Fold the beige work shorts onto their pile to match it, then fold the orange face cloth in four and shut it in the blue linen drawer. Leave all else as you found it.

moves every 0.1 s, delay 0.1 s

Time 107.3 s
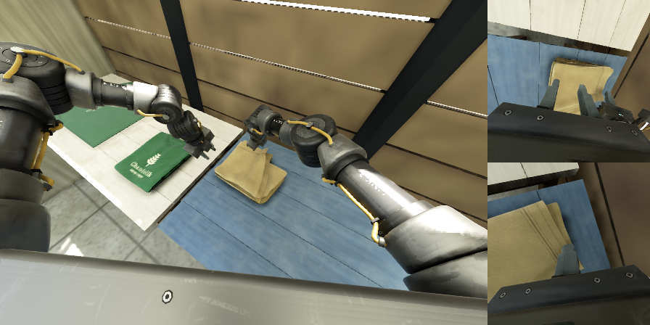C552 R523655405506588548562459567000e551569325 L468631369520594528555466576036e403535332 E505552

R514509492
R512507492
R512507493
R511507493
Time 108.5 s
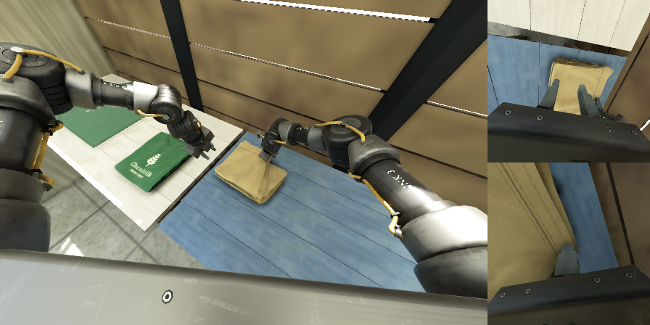C552 R536665397505588548562459567000e570570326 L468631369520594528555466576036e403535332 E505552

R507507495
R507508496
hold
R506508497
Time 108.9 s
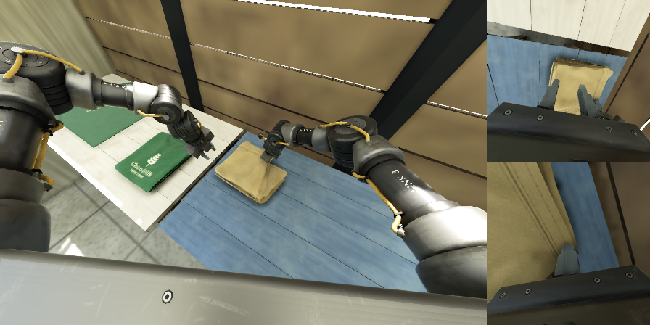C552 R538665396505587549562459567000e573570327 L468631369521594528555465576036e403536332 E505552

R505507497
R505499496
R506490494
R506477492
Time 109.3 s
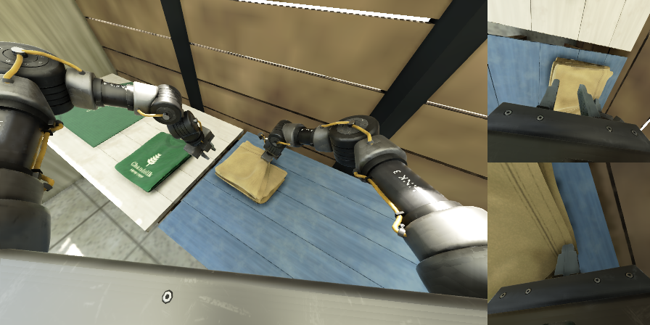C552 R539665395505587549562459567000e574570326 L468631369521594528555466576036e403536332 E505552

R506466488
R507460477
R510461470
R508474479
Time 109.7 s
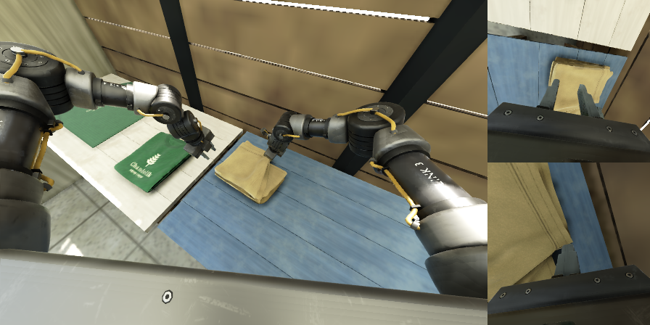C552 R542651388505587548562459567000e586557327 L468631369520594528555466576036e403535332 E505552

R504490492
hold
hold
hold
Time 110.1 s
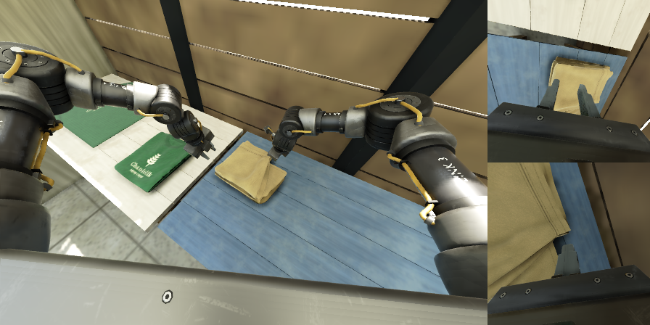C552 R543646384506588548562459567000e587556326 L468631369520594528555466576036e403535332 E505552

hold
R500500499
R499500499
hold
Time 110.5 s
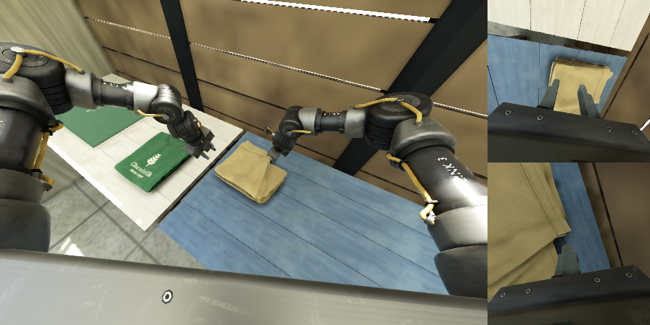C552 R543646384506588548562459567000e587556327 L468631369520594528555466576036e403535332 E505552

hold
hold
hold
B499500502
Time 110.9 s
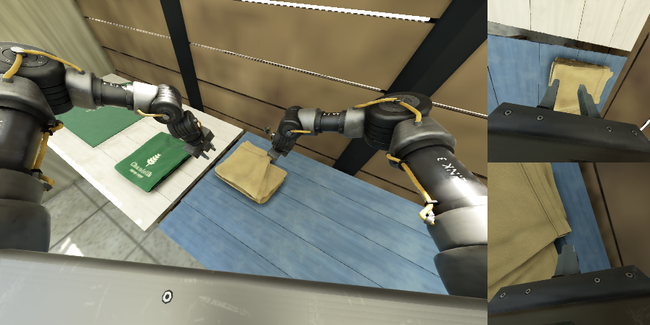C552 R543646384506588548562459567000e587556327 L468631369520594528555466576036e403535332 E505552

B497500509
B493500519
B489500530
R497498498 L497499498 B485499540
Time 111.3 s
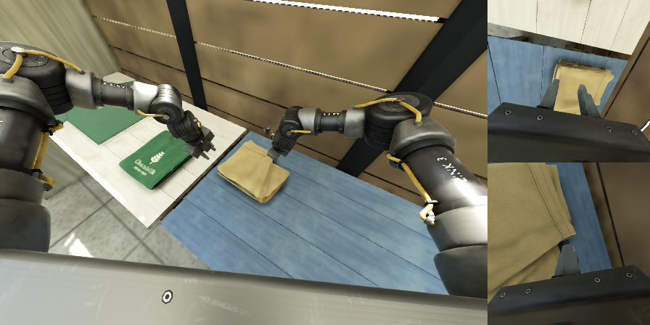C552 R542647383505588548562460567000e587556326 L468631368520594527555466576036e402535331 E505552

B481499549
R498499499 L498499499500499500500 B478499557
B476499563
R500500499 L500499499 B473498571
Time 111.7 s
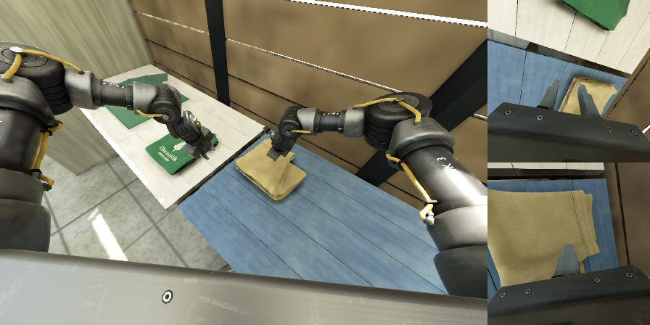C552 R542646384506588548562460567000e590556326 L468631369520594528555466577036e406535335 E505552

B471498576
R498499499 B469498580
B468498582
B468497585
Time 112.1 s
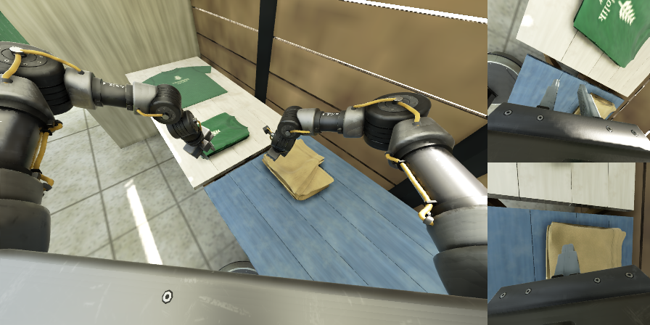C552 R542646384506588548562459567000e587556326 L468631369520594528554466577036e403535332 E505552

B468497586
L500500499 B468497582
B469497579
B470498577
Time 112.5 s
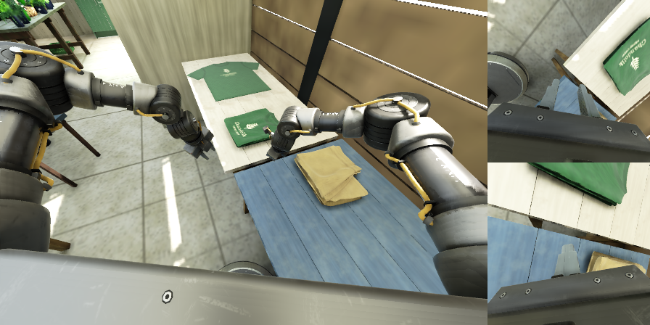C552 R542646384506588548562459567000e587556326 L468631368520594528554466577036e403535332 E505552

B472498572
B474498566
R502500500 B477498561
L501500501 B480498553
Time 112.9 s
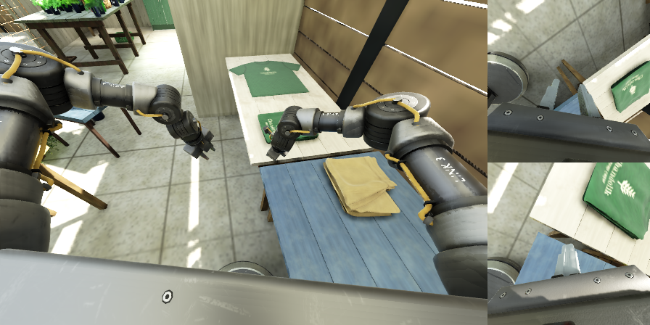C552 R542646384506588548562459567000e587556327 L468631369520594528554466577036e403535332 E505552

L502500501 B483499544
B487499534
R502501500 B490499525
L502500501 B494499516
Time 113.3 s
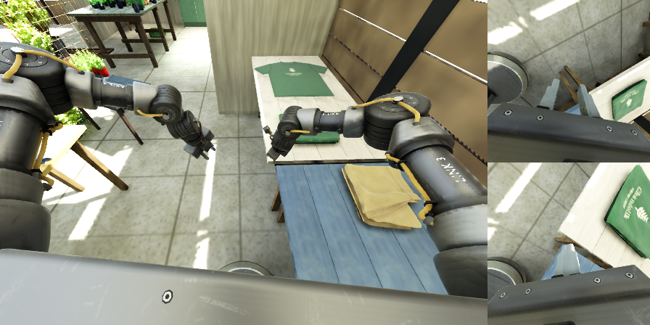C552 R542646384506588548562459567000e587556327 L468631369520594528554466576036e403536332 E505552

R503501501 L502500501
B496499501
B489499501
B480499500
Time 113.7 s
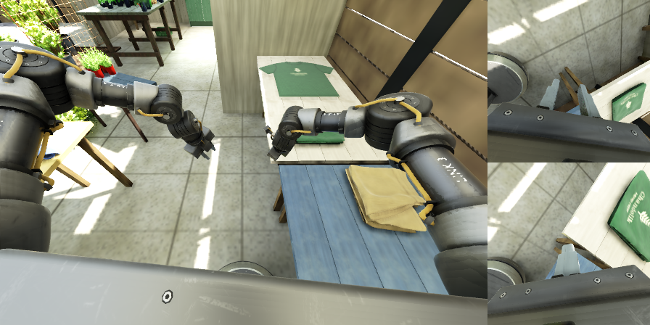C552 R543647383506588547562460567000e587556325 L468631368520594527555466577036e403535330 E505552

L499498496 B473499498
B466500495
B459500494
R501500499 B453500495
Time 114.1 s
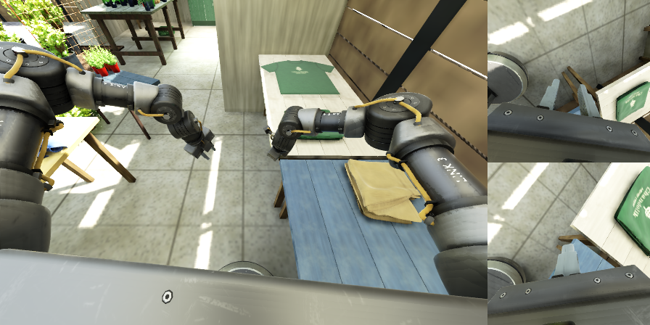C552 R543646384506588548562459567000e588556327 L468631369520594528554466577036e404535332 E505552

B447500496
B442500496
B438500496
B434501496
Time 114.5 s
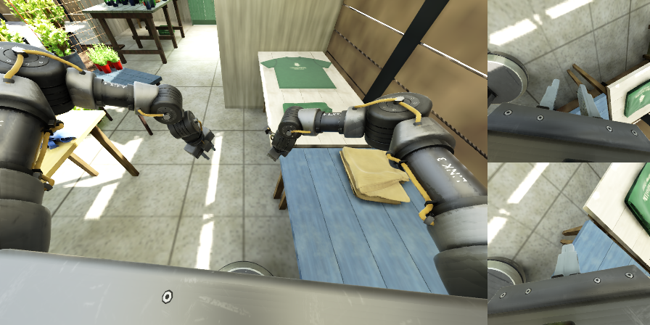C552 R543646384506588548562459567000e587556327 L468631369520594528555466577036e403535332 E505552

B429501495
B426501496
B426501499
B425501499
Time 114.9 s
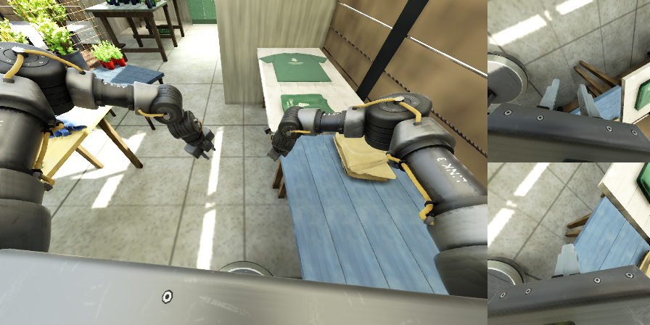C552 R542646384506588548562459567000e587556327 L468631369520594528555466577036e403536332 E505552

B424501499
B425501500
B426501500
B429500501
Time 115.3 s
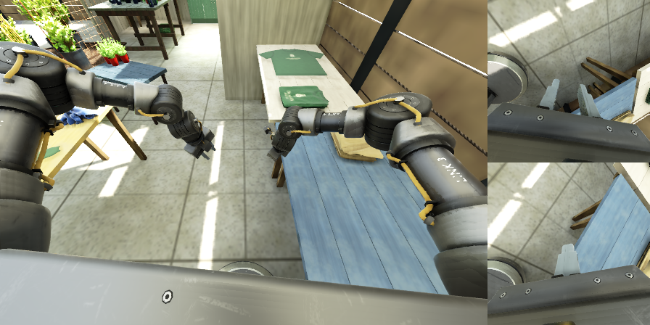C552 R543646384506588548562459567000e587556327 L468631369520594528555466577036e403536332 E505552

B430500501
B434500500
B438500499
B443500500
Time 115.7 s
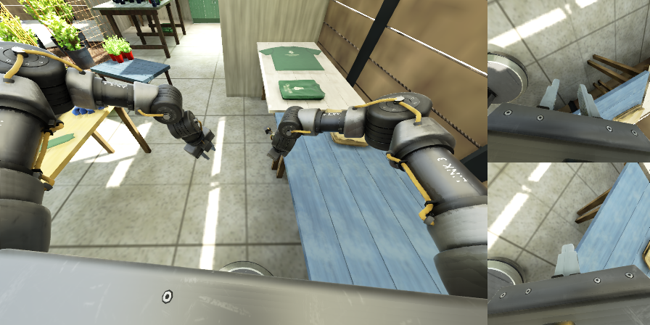C552 R543646384506588548562459567000e588556330 L468631369520594528554466577036e404536336 E505552

B450500500
B455500500
B461500500
B468500500
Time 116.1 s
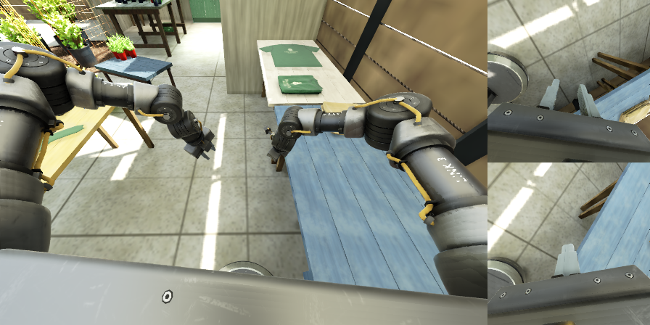C552 R543646384506588548562459567000e587556327 L468631369520594528555466577036e403536332 E505552

B475500499
B483500499
R501501502500500500500 B490500500
B497500499
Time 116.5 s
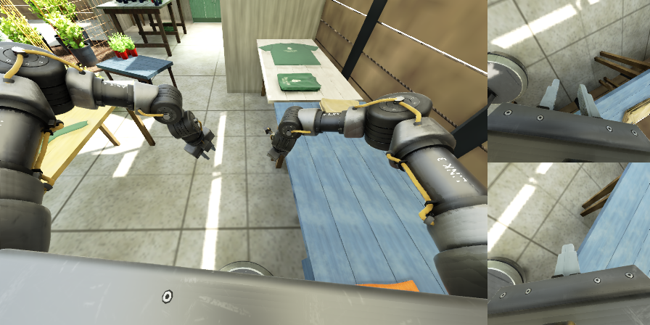C552 R543646384506587548562459567000e587556327 L468630369520594528555466576036e403536333 E505552

B500500495
B501500488
B500500479
B500500471
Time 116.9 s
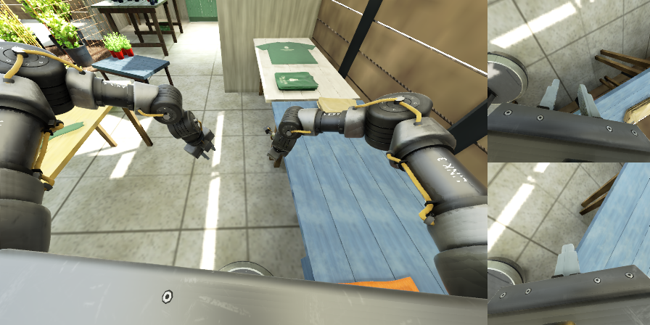C552 R543646384506588548562459567000e588556326 L468631369520594528554466577036e404535332 E505552

L502499499 B500500463
R502500499 L502499500500501500500 B500500456
B500500450
B500500445
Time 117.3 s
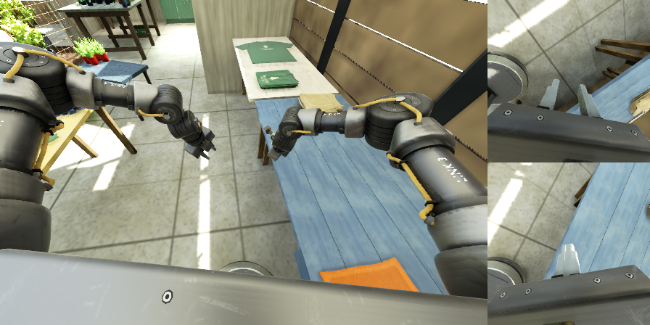C552 R543646384506588548562459567000e586556328 L469631369520594527555466576036e402535330 E505552

B500500438
L501500499 B500500432
B500500428
R502500499 L502500500 B500500424
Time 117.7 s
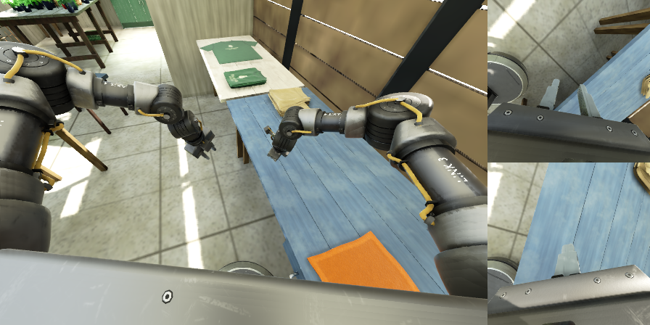C552 R543646384506588548562459567000e588556326 L469631369520594527555466576036e403536332 E505552

B500500420
B500500416
B500500415
B500500413
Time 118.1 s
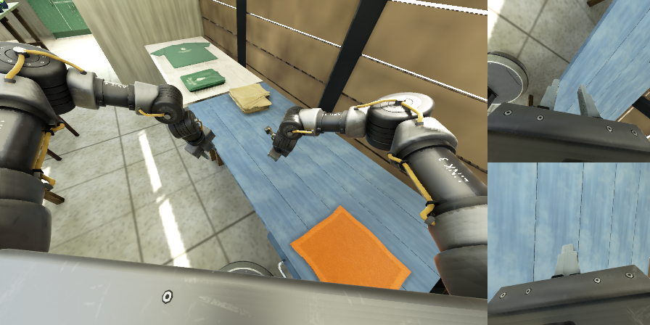C552 R543646383506588548562459567000e588556326 L469631369520594527555466576036e404536332 E505552

B500500412
B499500411
B499500412
B500500414
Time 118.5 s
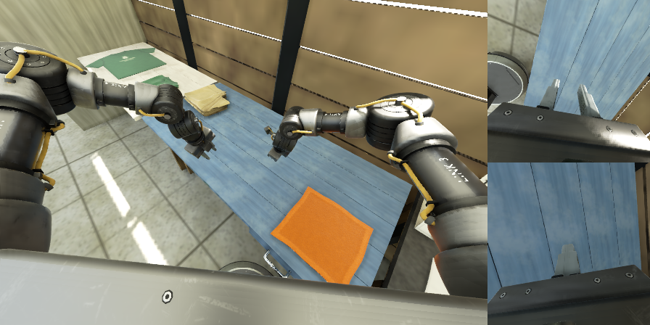C552 R543646383506588548562459567000e588556326 L469631369520594527555466576036e403536332 E505552

B500500414
B500500417
B500500421
B500500423
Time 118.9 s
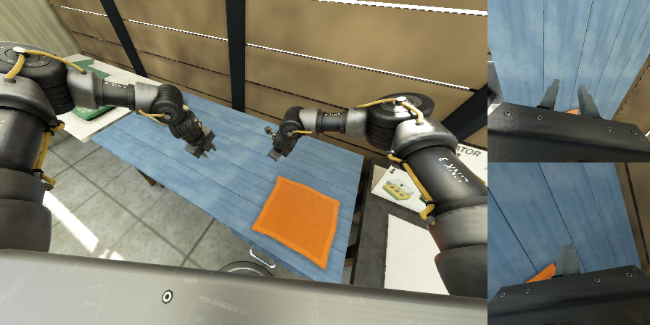C552 R543646383506588548562459567000e588556326 L469631369520594527555466576036e403536332 E505552

B500500428
B500500434
R499499500 B500500438
B500500445
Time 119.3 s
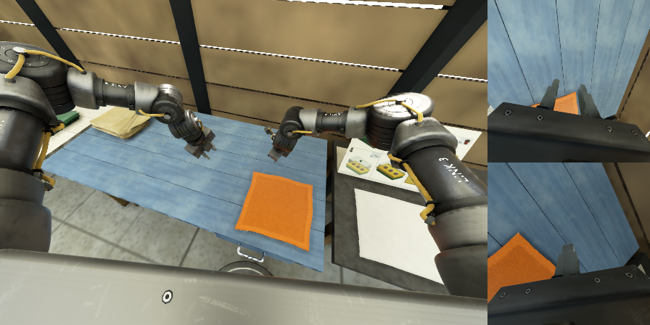C552 R543646383506588548562459567000e586556328 L469631369520594527555466576036e401536330 E505552

B500500451
R499500500 L498499499 B500500458
R498500500 B500500464
B500500472
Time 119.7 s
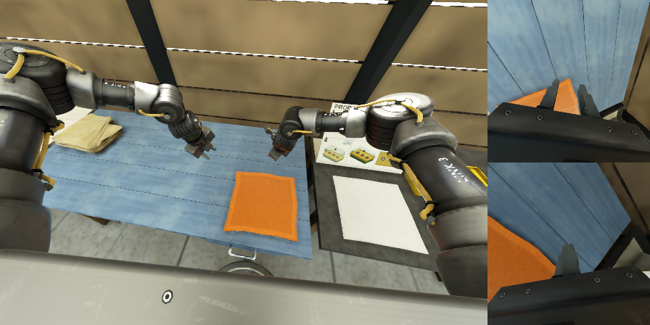C552 R543646384505588548562459567000e587556326 L468631369520594527555466576036e403535332 E505552

L499500500 B500500479
B500500487
R499499500 L498500500
hold
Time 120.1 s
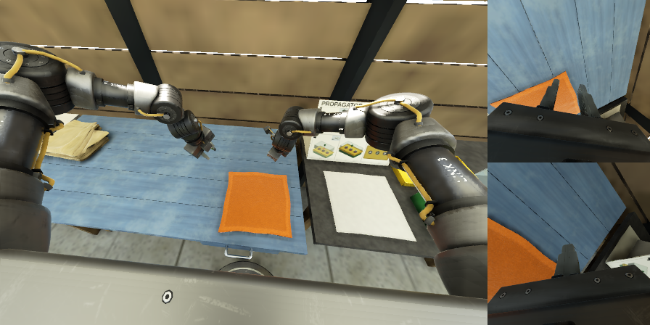C552 R543646384506588548562459567000e587556326 L468631369520594527555466576036e403536332 E505552

L499500499
R499500500
hold
hold
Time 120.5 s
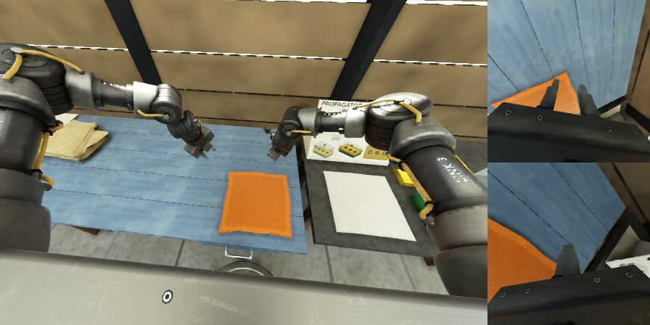C552 R543646384506588548562459567000e587556327 L468631369520594527555466576036e403536332 E505552

hold
L500500500
hold
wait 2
R503502495498497500510 L506505500499498501500
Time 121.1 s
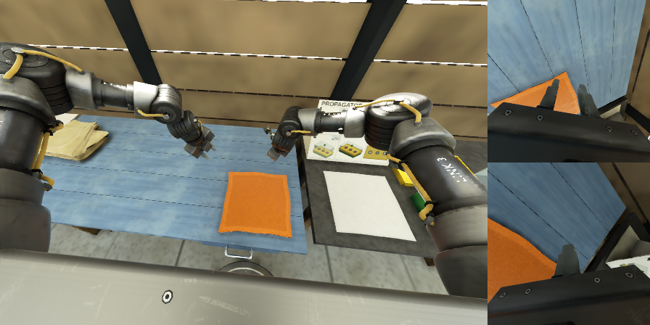C552 R543646384506588548562459567000e587556327 L468631369520594527555466576036e403536332 E505552

R505505491495495499508 L512511501497495501500
R507508488494493499500 L517515501496493502500
R508509488493492499507 L518517502495492502500
R508510487492491499500 L518518502495492502500
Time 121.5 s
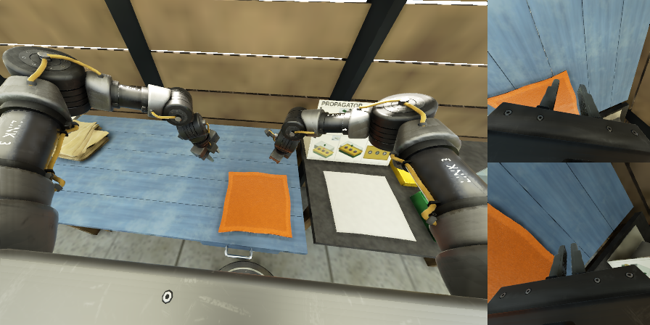C552 R545649379503591541555464575010e591556326 L474636369516596524549471582036e412539336 E505552

R507510486492490498506 L518520501495491502500
R506511486491490498500 L518521500495491502500
R507512486491489498506 L517522500494490502500
R507513487490489498500 L516522501494490502500
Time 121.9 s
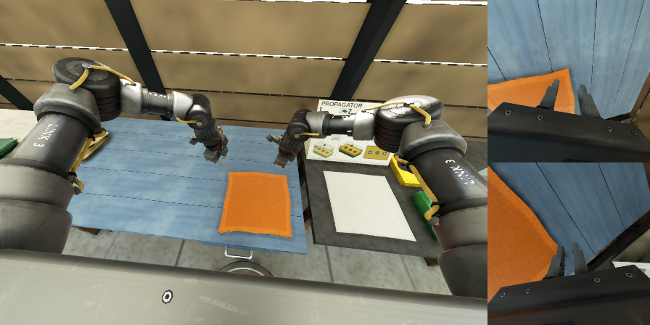C552 R548654374500595530542473586022e593557325 L481645370511598518538479590036e424546339 E505552

R507514487490489498505 L515523501494490503500
R505514488490488499500 L513523500494490503500
R505515489490488499505 L511523499494489502500e529517502
R504515490490489498500 L510522500494489502500
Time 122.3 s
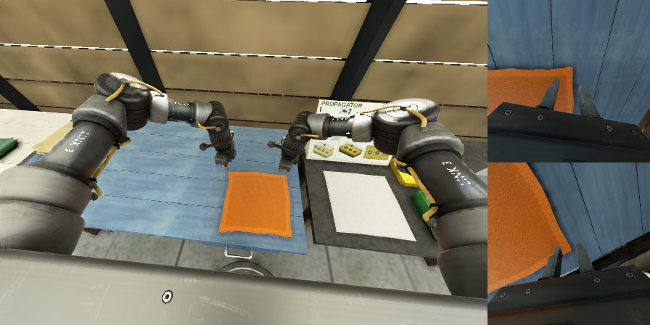C552 R550660369498599516526485595032e592559325 L487655370505599510525489596036e436554340 E505552

R504514492491490498505 L508522500494490502500
R503514493491490498500 L506522499494491502500
R503514494492490498500 L505520500495491502500
R501513496494493499500 L504518500497493502500
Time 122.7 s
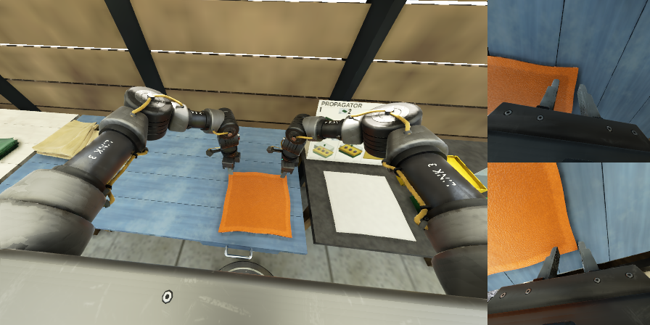C552 R552666366499600503512497599037e587562326 L490664370501600502511498599036e446561339 E505552

R501511497497496499500 L503517499498496501500
R501511498 L501516499
R500510499 L501514500
R500511500500500500500 L500512500
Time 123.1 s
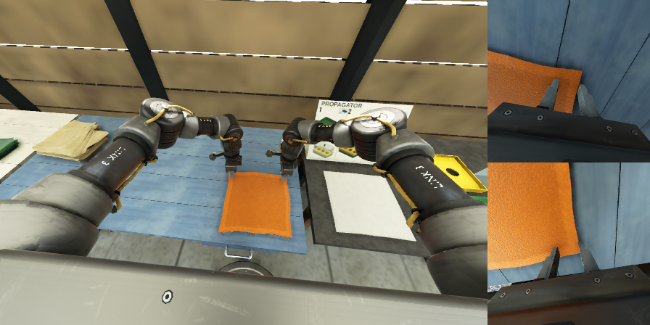C552 R552671365500600500508500600037e584566326 L491670370500600500508500600036e450567338 E505552

R500510500 L500511500
R500509499 L500510500
R500508500 L500508500
R500507500 L500507499
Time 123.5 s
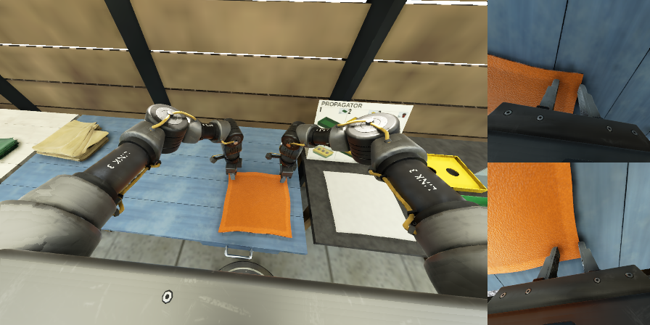C552 R552674365500600500508500600037e582569325 L491675370500600500508500600036e452570337 E505552

R500506500 L500505500
L500504500
hold
hold
